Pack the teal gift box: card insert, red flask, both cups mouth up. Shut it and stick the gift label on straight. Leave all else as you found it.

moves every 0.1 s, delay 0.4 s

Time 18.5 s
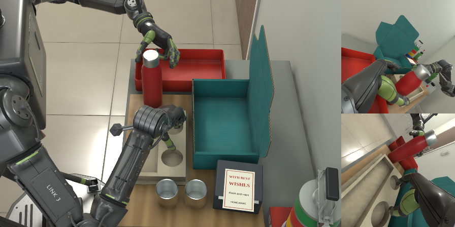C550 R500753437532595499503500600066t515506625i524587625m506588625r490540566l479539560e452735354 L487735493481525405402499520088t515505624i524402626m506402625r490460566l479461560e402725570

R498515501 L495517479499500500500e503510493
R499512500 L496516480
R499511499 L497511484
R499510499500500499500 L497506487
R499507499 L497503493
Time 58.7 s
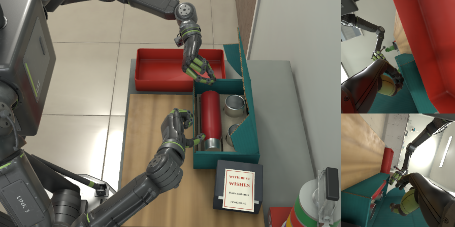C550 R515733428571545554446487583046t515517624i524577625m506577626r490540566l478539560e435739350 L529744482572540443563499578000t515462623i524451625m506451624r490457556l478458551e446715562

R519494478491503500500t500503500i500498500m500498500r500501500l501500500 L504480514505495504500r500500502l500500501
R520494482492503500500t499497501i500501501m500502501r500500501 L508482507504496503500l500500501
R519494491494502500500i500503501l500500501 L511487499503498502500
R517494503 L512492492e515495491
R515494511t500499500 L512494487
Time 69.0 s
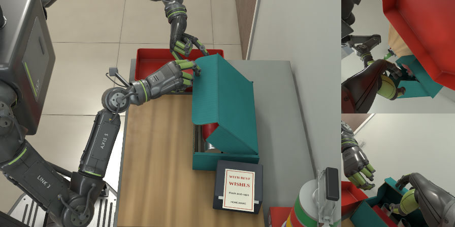C550 R511726465569563535557422528050t515514625i524580625m507577624r490540566l479539559e438751378 L521734495576528442564472571030t515477625i524431625m507432625r490459561l478461557e435709572

R506508495500502501500m499500500 L533472494505483527500r500500502
R505507495 L532473494505483527500
R505507496500502500500m498500500 L529477489504484525500r500501501
R506507496 L523485481504486522500
R507507497 L514495474503490516500e527481470
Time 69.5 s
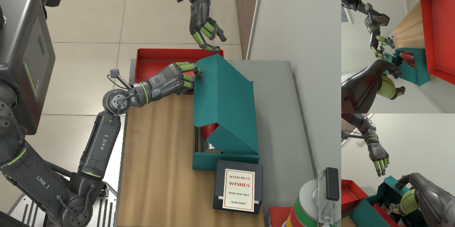C550 R512728464570563534557422528050t515514625i524580625m507578625r490540566l479539559e437751378 L536722498569563465552491585030t515476625i524431625m506431625r490459565l479461559e449701566

R507507497500501500500 L505504471502493510500e515492480
R506506497 L500509471501496505500
R506506497 L497511471501497504500
R507505497500501500500m499498501 L495511478
R507506497 L491511488500499501500
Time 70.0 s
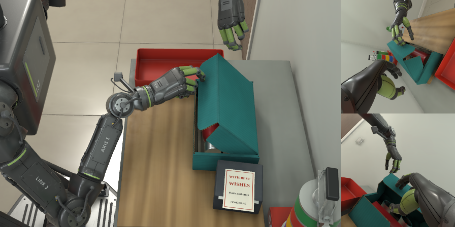C550 R514731463571562533556422527051t515514625i524580625m506580625r490540566l479539559e435752379 L547716490545588485531501595030t515476625i524431625m506431625r490460566l479461560e469689548

R506505497 L490509497
L494503499500500500500
L498500499
Rm500497500
hold
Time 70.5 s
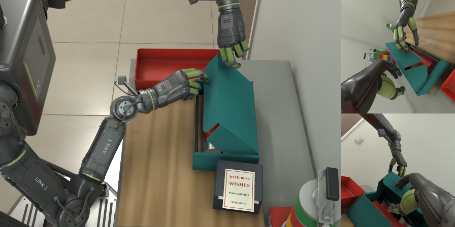C550 R517733463572561533555421526051t515514625i524580625m506580626r490540566l479539559e434753379 L545722480540591488527501596030t515476625i524431625m506431625r490460566l479461560e472691544

hold
R501506498501501499500 L497503499
R498511498502501497500 L495507499500500501500
R497513498502500496500 L494508500
R497513499501500496500m500499500 L494508500501500501500
R498513498501501497500 L493509499
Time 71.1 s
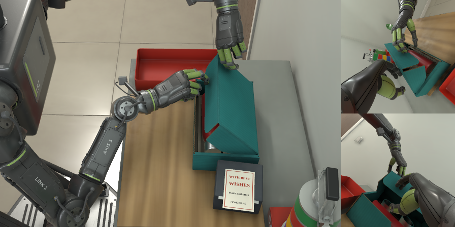C550 R517733463572561533555421526051t515514625i524580625m506579626r490540566l479539559e434753379 L544723480540591487527501596030t515476625i524431625m506431625r490460566l479461560e471692545

R498513498502501497500m500501500 L493509499501500501500
R498513498502501497500 L493509500
R498513498502501496500e482506509 L493510500501500501500i501498500
R499512498502501496500m499503501 L493510500
R499511498501500497500m499505501 L493510500501500502500i501498501
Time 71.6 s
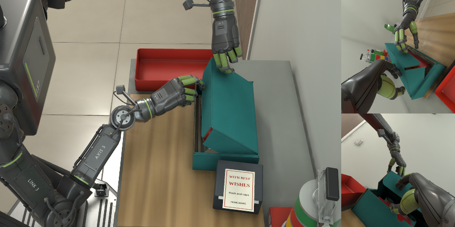C550 R515740463576554535549416523049t515514625i524580625m507576625r490540566l479539559e425757381 L541727480539591488527501596029t515476625i523432625m506431625r490460566l479461560e470694546

R500507498e492502506 L495507500i501498501
Rm499507501e499500502
hold
Rm500508502 Li501497501
R502499498m500509502 L498502499
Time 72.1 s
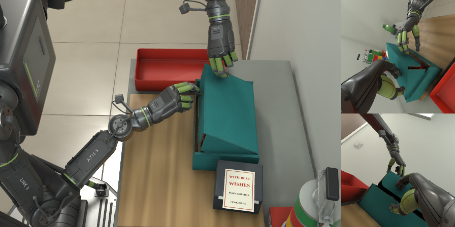C550 R513746464580548537544412521049t515514625i524580625m506575624r490540566l479539559e415760386 L538732480537592488527501596030t515476625i523432625m506431625r490460566l479461560e468696548

R500503498e499500500 L496505499
R499507498m500509502e497500500 L494508500
R498509498m500509502e496501499 L494510500501500501500i502496500
R496508498501501499500e496501499 L493511499
R491505499e493501498 L493513499501501501500
R486500499e490501498 L494513500501501502500i502496501
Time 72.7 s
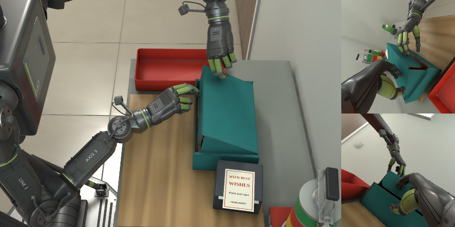C550 R513748464580548537544412521050t515514625i524580625m506578625r490540566l479539559e414760386 L537733480537592489527501596029t515476625i523432625m506431625r490460566l479461560e468697548

R482496497m500505501e487501497 L495513500e500501500
R480495494500501501500m500496499e485500494 L496511499501500501500
R485494481500505502500m500494499e486499489 L496510499501500501500
R493494467499508503500m500495499 L497510499
R499495459499510504500e487498485 L498511498501500501500
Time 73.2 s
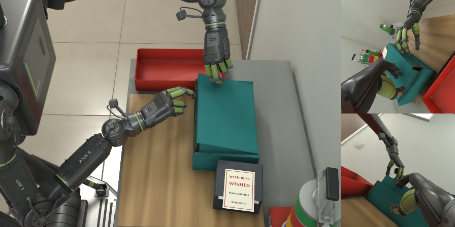C550 R508751464580547537543412520054t515514625i524580625m506586627r490540566l479539559e409760385 L535739480535593489527501596030t515476625i524430625m506431625r490460566l479461560e467699550

R503496456500511504500 L499509498i501499501
R505497455500511504500 L499498499
R505496455499511504500 L500487499
R504496455499511504500 L507479497i499500500
R504496455500511504500e497494483 L514477495i499502499
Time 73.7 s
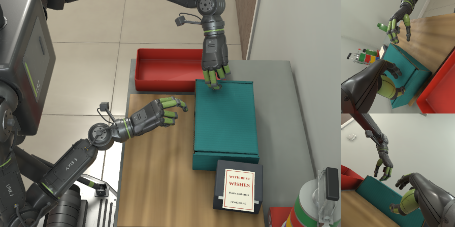C550 R503748449581552526550415515051t515514625i524580625m506580625r490540566l479539559e402760379 L534745480533594490527501596030t515476625i524430625m506431625r490460566l479461560e466700550

R505496455500511504500e499494483 L519480493i499502499
R505496455500511504500e500494484 L520484493
R504497456499512504500e500494485 L513491495
R504496456499512504500 L504496498
R504495457500511504500
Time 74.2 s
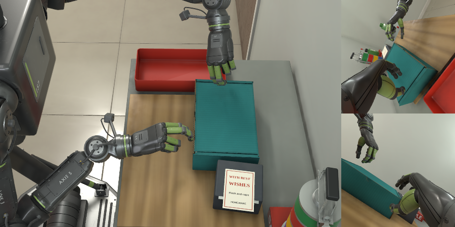C550 R506747425581558510558419505051t515514625i524580625m506580625r490540566l479539559e398757370 L538737479533594490527500596030t515476625i524430626m506431625r490460566l479461560e469698547

R505495457500511504500
R507497457499511504500e506494485
R511498459499510504500
R516500469500508503500
R520502480500505502500
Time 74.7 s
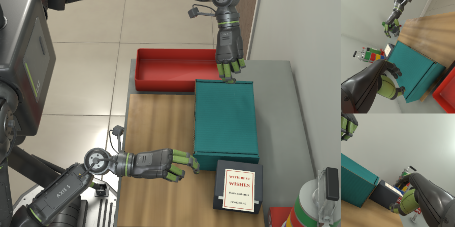C550 R509745400576565493564424492051t515514625i524580625m506580625r490540566l479539559e397754361 L543734477533594490527500596030t515476625i524431625m506431625r490460566l479461560e473695541

R522504489
R522504495499501500500
R513502498
R504500500
hold
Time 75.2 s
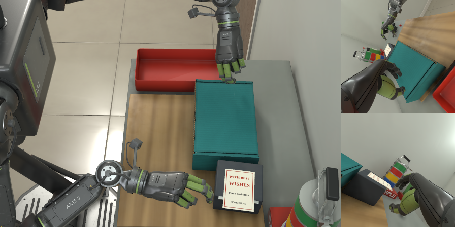C550 R517746383570569482567427484051t515514625i524580625m506580625r490540566l479539559e403752356 L543734477533594491527500596030t515476625i524431625m506431625r490460566l479461560e473695541

hold
hold
hold
R499499501 L499499501
R498499501 L500499501
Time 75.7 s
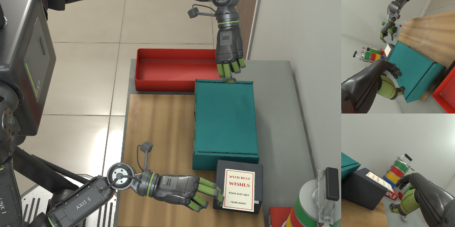C550 R522747382570569481567427484051t515514625i524580625m506580625r490540566l479539559e408752357 L543734477533594491527500596030t515476625i524431625m506431625r490460566l479461560e473695542

hold
L499499500
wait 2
R506499499t500512500i500488500m500488500
R513500498e513498500
R516501498501500499500t500511500i500489500m500489500e515498500
R516501497t500507498i499496499m500496498r500500499e514499501
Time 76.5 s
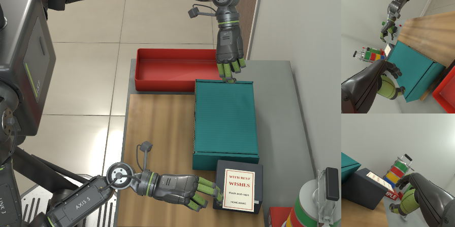C550 R522748382570569481567427484051t515514625i524580625m506580625r490540566l479539559e407752357 L543735478533594490527500596030t515476625i524431625m506431625r490460566l479461560e473695541

R516501497t500503500i500498500m500498500r499500500e513499503
R514500497t500507498i500496499m500496499r500500499l500500499e512499503
R509499499t499499501i500500501m500499501r500500501l501500500
Ri500501500r501500500
Rt500497501l500500501
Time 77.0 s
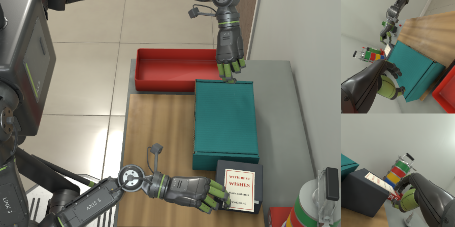C550 R529749381571568482566427483023t516528624i523566625m506566624r490540566l479539559e413752358 L543735478533594491527500596030t515476625i524431625m506431625r490460566l479461560e473695542

Rt500499500m500501500
Rr499500500
hold
Rt500506500i500496500m500495500
hold
Rt500505500i500496500m500495500
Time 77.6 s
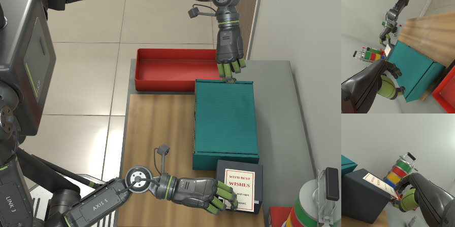C550 R533749380571568482566427483024t515528625i524566625m506566625r490540566l478539560e416751359 L543735478533594491527500596030t515476625i524431625m506431625r490460566l479461560e473695542

Rt500505500i500496500m500495500
Rt500505500i500496500m500495500
Rt500505500i500496500m500495500
Rt500505500i500496500m500495500
Rt500505500i500496500m500495500
Ri500496500m500499499
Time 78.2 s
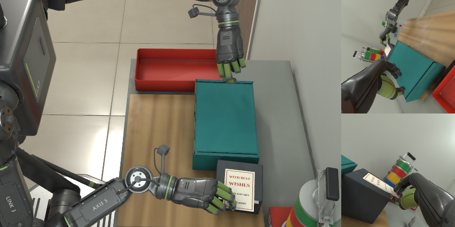C550 R533749380571568482566427483009t515535625i524560625m506558626r490540566l478539560e416751359 L543735478533594491527500596030t515476625i524431625m506431625r490460566l479461560e473695542

Rt500501499i500495500m500500499
R499500500t500505498i499499499m500496498l501500499
Rt501509497i499497498m500493498r500500497l501500498
Rt501512496i498496498m500493497l501500497
Ri499494498m499493497r500500497
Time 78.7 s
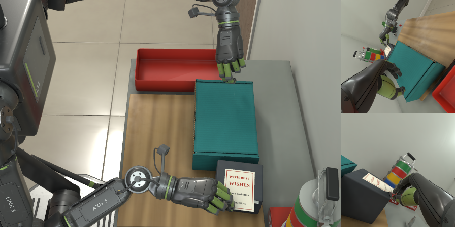C550 R533748380571568482566427483000t515541625i524555626m506555626r490540566l478539560e416751359 L543735478533594491527500596030t515476625i524431625m506431625r490460566l479461560e473695542

R499492501500499500500r500500497l501500497
R499477501r500500497
R499464501t499508497i498493497m500497498r500500497l500500498
R499460500t498505498i498494498r500501497l500500498
R500459502500500501500t498503499i499496498m500498499l500501498e522488491
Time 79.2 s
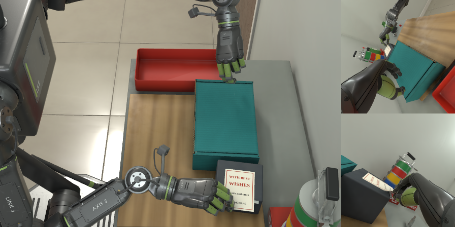C550 R533749380571568482566427483000t516544624i524556625m506552625r490540563l479539557e416751359 L543735478533594491527500596030t515476625i524431625m506431625r490460566l479461560e473695542

R501459504500499502500t499500500i500498499m500499500r500501498e526485491
R503463513502495507500r500502499l500501499
R506470527504489515500r500501500l500501500
R508477538505484521500
R509483544506481525500t500505498
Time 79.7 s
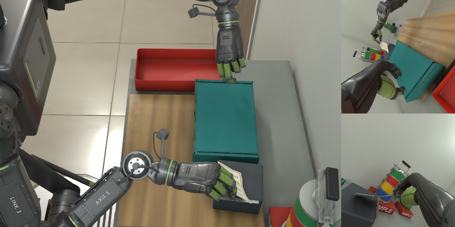C550 R533730381571569482567427484000t516545623i523554625m506550624r490541559l479540553e423747355 L543734478533594491527500596030t515476625i524431625m506431625r490460566l479461560e473695542

R510487547507480525500t500506498m500498499
R510489549508479524500t500507498i499497499r500501499l500500499
R509492551510478518500t500507497i499496499m500497498r500501498l500501498
R507496551513477510500t500508497m500496498
R507502549517477500500
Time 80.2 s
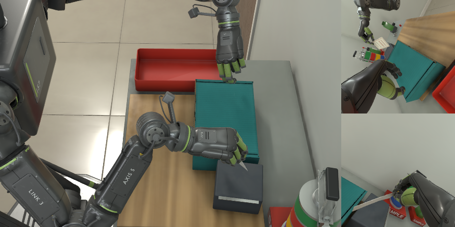C550 R537718399545589503589455498000t516545623i524554625m506550625r490542558l478541553e446735355 L543735478533594491527500596030t515476625i524431625m506431625r490460566l479461560e473695542

R506507546521479491500
R506511544523481486500
R506512542523481485500i499495498
R506514538522483485500r499501499
R506517532520485487500e493514517
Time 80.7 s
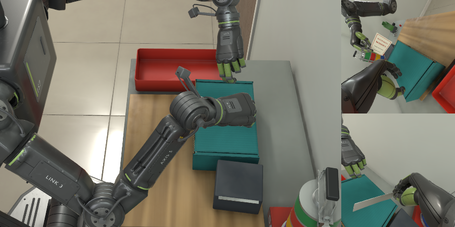C550 R541717427519591537591469529000t516546623i524555625m506550624r490543556l478542551e461727368 L543735478533594490527500596030t515476625i524431625m506431625r490460566l479461560e473695542

R506521521515490490500e496507508
R505523508509495494500e497503501
R503524498504498497500e497502500
R502525494t500506498i498496499m500497499
R502524493t499503499i499498499m500499499
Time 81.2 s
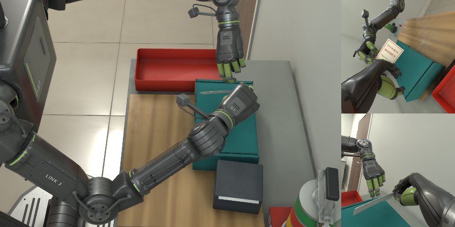C550 R545724449521564574568436537000t516545623i524554625m506550624r490543556l478542551e456738378 L543735478533594490527500596030t515476625i524431625m506431625r490460566l479461560e473695542

R502523493t499502499r500499502l501499501
R501517495i500498499m500499499l501499502
R499508498m500499500r500499502
Rr500500502
Rl500500501
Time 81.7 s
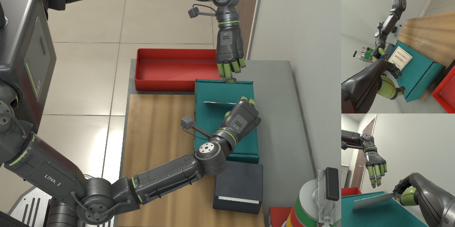C550 R548737448521559578564432535000t516545624i524554625m506550624r490543556l478542551e454740379 L543735478533594490527500596030t515476625i524431625m506431625r490460566l479461560e473695542

Rr500500501
hold
hold
R499498498
hold
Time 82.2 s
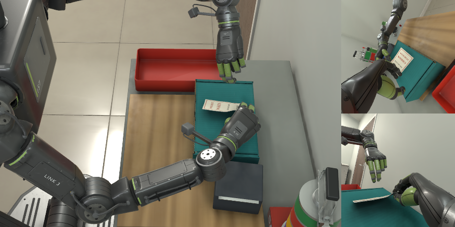C550 R548741447521559578564432535000t516545623i524554625m506551625r490542559l478541554e453741380 L543735478533594490527500596030t515476625i524431625m506431625r490460566l479461560e473695542

R499498499
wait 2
R502499503500496500500
R505499507500492500500
R506498509500490500500
R506498508500490500500
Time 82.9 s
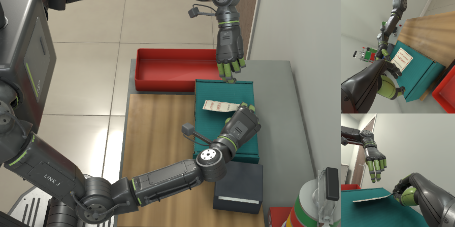C550 R548740446521559578564432535000t516545623i524554625m506551625r490542559l478541554e453741380 L543735478533594490527500596030t515476625i524431625m506431625r490460566l479461560e473695542

R503498504
R499498501500498500500
R498499499
hold
hold
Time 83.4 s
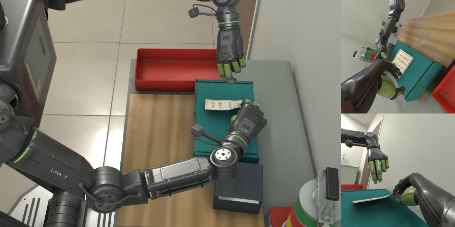C550 R551741450510559580559432543000t516545623i524554625m506551625r490542559l478541554e460734385 L543735478533594490527500596030t515476625i524431625m506431625r490460566l479461560e473695542

L492505486
L486511472499500500500
L485513470
L487512476
L491512486500500499500
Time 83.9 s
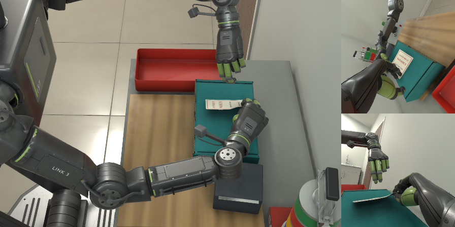C550 R551740450509559580558432544000t516545623i524554625m506551625r490542559l478541554e461733385 L543735478533594490527500596030t515476625i524431625m506431625r490460566l479461560e473695542

L495513494
L498513499
L499511499
L499507500
hold
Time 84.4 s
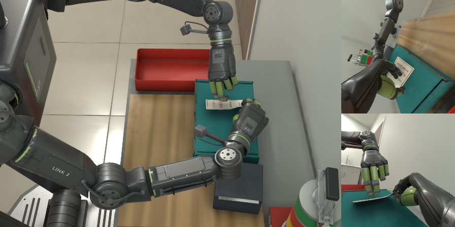C550 R551740450509559580559432544000t516545623i524554625m506551625r490542559l478541554e462733385 L537741466534594490527501596030t515476625i524431625m506431625r490460566l479461560e472700540

L500504501
Li500498501
Rt500502500i499499500
Rt500501500m500499500 Li500497501
R500498500t500499500i500501500m500501500
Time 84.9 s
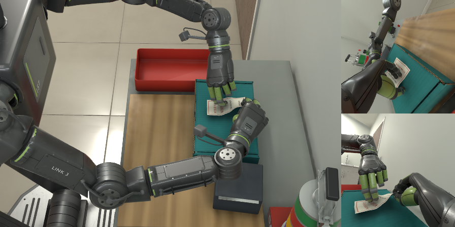C550 R551740450509559580559432544000t516545623i524554625m506551625r490542559l478541554e462733385 L537745465534593489527502596029t515476625i523432625m506431625r490460566l479461560e472702540

R500497501t500496500i501503500m500503500
R500497501t500495500i501505500m500506500 Li501497501
R500498500t499487500i500510500m500511500r500499503l500500502 Li501496501
R501499500t498485500i499505500m500509500r500499504
R502499499t499485500r500499504
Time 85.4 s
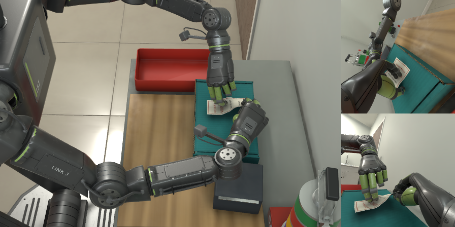C550 R551740450509559580559432544000t516544624i524555625m506551625r490542559l478541554e462733386 L537745465534593489527502596029t515476625i523432625m506431625r490460566l479461560e472702540

R502499498t499491501r500499503l500500502
R503498496t500500501r500500502 Li501496501
R504499496t500503501m500501500r500500502 Li501496501
R505498495l501500501
R505498494t500502500 Li501495501
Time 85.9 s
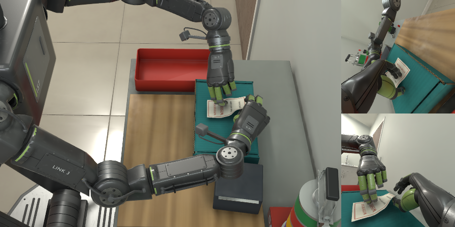C550 R552740451509559580559432544019t515529623i524563625m506562625r490541563l478541556e463732386 L537745465534593489527502596029t515476625i524432625m506431625r490460566l479461560e472702540

R503496488
R500492480l500499501 L499503500
R488485470 L498499500
R475480464 L495495500e500494503
R467477461 L486495500i500496501
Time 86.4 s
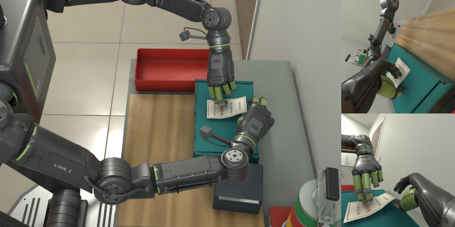C550 R554739448509559580559432544019t515530624i524563625m506563625r490540566l478541558e465729387 L537745465534593489527502596030t515476625i524432625m506431625r490460566l479461560e472702540

R466476462l501499501 L479497500i499500500
R470478467e481504467 L484504501i499503499
R477482474 L494507501i500504499
R487490485 L499501499
R496497495500500500500 L500495495
